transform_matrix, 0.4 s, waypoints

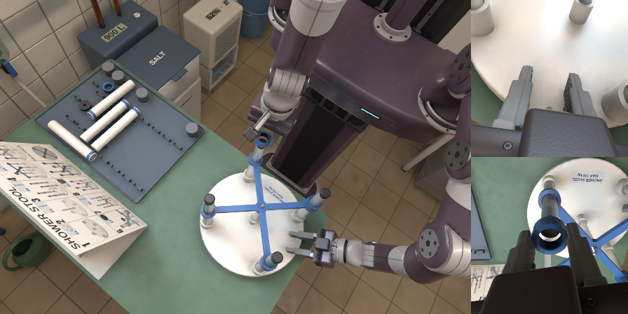R 272 -92 308, -1 0 -100, -17 98 0, 37. L 362 131 46, 30 -79 -53, -93 -36 0, 36. Base. Camera 648 16 968, -39 -18 -90, -60 79 10
right matrix: -0.985 -0.173 -0.006 0.272 -0.173 0.985 -0.003 -0.092 0.006 -0.002 -1.000 0.308; gripper: 0.037
left matrix: 0.192 -0.933 0.305 0.362 -0.497 -0.360 -0.789 0.131 0.846 0.000 -0.533 0.046; gripper: 0.036
base: 0.000 0.000 0.000

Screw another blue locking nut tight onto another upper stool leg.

right matrix: -0.985 -0.173 -0.004 0.274 -0.173 0.985 -0.002 -0.091 0.004 -0.002 -1.000 0.275; gripper: 0.027
left matrix: 0.199 -0.933 0.300 0.362 -0.507 -0.360 -0.783 0.131 0.838 0.004 -0.545 0.042
